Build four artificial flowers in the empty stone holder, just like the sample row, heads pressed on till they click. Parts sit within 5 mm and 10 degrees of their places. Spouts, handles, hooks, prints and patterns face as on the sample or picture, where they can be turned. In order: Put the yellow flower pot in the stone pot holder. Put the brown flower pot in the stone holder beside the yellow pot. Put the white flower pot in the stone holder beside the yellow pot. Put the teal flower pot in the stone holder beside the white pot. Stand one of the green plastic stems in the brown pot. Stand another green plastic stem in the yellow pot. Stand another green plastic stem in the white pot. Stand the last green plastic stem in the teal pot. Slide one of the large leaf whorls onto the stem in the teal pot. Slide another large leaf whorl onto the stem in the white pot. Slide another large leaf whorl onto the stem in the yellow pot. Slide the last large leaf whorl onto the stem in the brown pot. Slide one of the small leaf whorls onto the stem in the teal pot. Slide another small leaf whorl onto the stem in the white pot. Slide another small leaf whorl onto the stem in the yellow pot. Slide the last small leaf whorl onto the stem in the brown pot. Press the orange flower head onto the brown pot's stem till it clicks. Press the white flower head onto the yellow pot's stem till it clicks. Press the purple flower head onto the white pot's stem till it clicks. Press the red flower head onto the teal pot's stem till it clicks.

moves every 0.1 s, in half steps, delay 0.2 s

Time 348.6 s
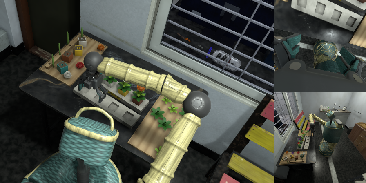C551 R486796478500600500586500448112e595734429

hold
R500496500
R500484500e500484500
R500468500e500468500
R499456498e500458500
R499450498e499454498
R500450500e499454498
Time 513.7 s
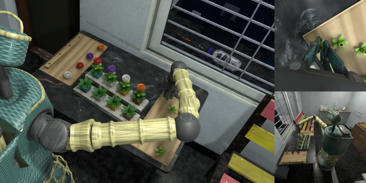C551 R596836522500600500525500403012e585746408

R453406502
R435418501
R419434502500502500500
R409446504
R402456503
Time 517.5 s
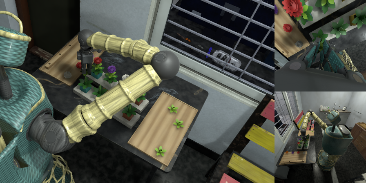C551 R474808527501600500524500403012e557706453

R500516500500498500500
R500516500
R500520500
R499526498
R499534498
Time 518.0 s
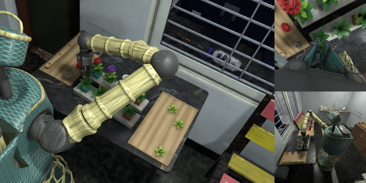C551 R473812527500600500524500403012e557707455

R500538500
R500536500
R500530500
R500524500
R500518500
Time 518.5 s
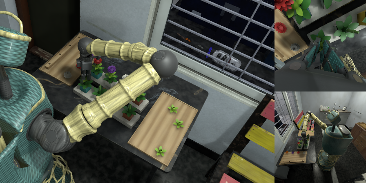C551 R473821527500600500524500403012e557711459

R500510500
hold
hold
R500504500
R500502500498500501520
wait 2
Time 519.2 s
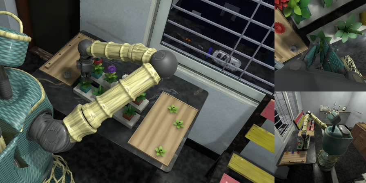C551 R473823527500600500524500403012e557712460

hold
hold
hold
R500482500
R502462499
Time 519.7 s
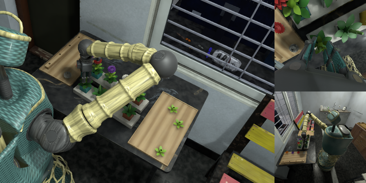C551 R473824527500600500524500403032e557712460

R510436493502504499500
R523422487500506500500
R548430471500506500500
R573450458500506500500
R587472449500506500500
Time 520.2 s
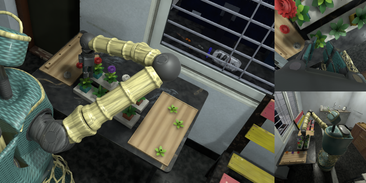C551 R477809525500600500522500402032e559707452

R592490447497506499500
R593500448497506499500
R596502449499508498500e545550393
R597504449499508498500
R599508452499506498500
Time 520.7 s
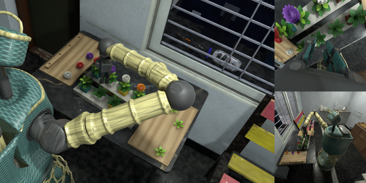C551 R501804511499600500516500401032e571713422

R600510458499506498500
R599512461499506498500
R600516465499506498500
R603520470499508498500
R604522478499508498500
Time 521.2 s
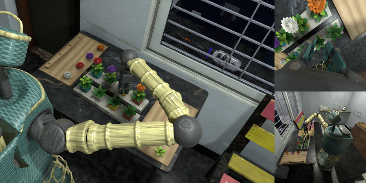C551 R528806498499600501510501400032e580729393

R604524483497506499500
R604530492498506496500
R603536499498506496500
R600540511499506498500
R598542521499508498500
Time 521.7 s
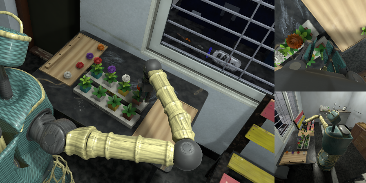C551 R560814493499600500503500400032e582745376

R596546526501508497500
R593546530501506497500
R591548531501506497500e508506536
R592550532501506497500
R589550530499506498500
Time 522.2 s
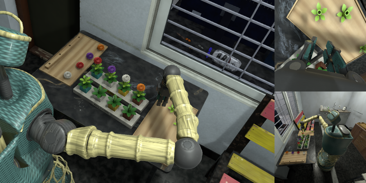C551 R583825499499600500497500400032e583746380

R579546528
R558536522501502497500
R539526513
R519512507
R503504503
